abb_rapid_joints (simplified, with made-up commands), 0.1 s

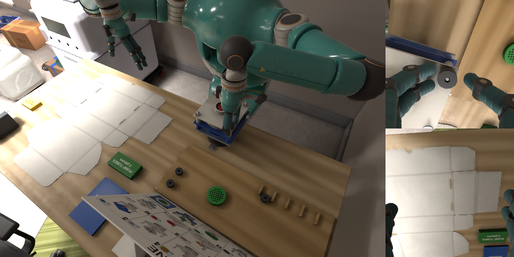R joints 116 77 -43 114 112 -115 -19, 439 -220 957, 0 0 -100, 0 100 0, 126, tips 0 -75 146, 12 74 147, -12 74 147. L joints 116 77 -57 113 105 -103 -99, 473 207 888, 0 0 -100, 97 26 0, 35, tips 0 26 146, 12 -25 147, -12 -26 147. Torso joints 293. Base. Camera 882 392 1406, -51 -40 -77, -55 83 -7
T_ROB_R: MoveAbsJ [115.8,77.1,-43.2,113.9,112.2,-114.9,-18.9], v10, fine, tool0;
T_ROB_R: g_MoveTo 126.1;
T_ROB_R: Set_thumb [0.0,-74.9,145.6];
T_ROB_R: Set_index [11.5,73.6,146.7];
T_ROB_R: Set_middle [-11.5,73.6,146.7];
T_ROB_L: MoveAbsJ [115.7,76.6,-57.3,113.2,104.7,-103.0,-98.6], v10, fine, tool0;
T_ROB_L: g_MoveTo 34.7;
T_ROB_L: Set_thumb [0.0,26.2,145.7];
T_ROB_L: Set_index [11.5,-25.4,146.7];
T_ROB_L: Set_middle [-11.5,-26.0,146.7];
Set_torso [293.4];
Set_base [0.0,0.0,0.0];

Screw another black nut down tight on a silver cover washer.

T_ROB_L: MoveAbsJ [117.8,76.8,-58.5,112.5,105.7,-103.1,-98.6], v100, fine, tool0;
T_ROB_L: Set_thumb [0.0,25.9,145.8];
T_ROB_L: Set_index [11.5,-25.5,146.6];
T_ROB_L: Set_middle [-11.5,-25.9,146.9];
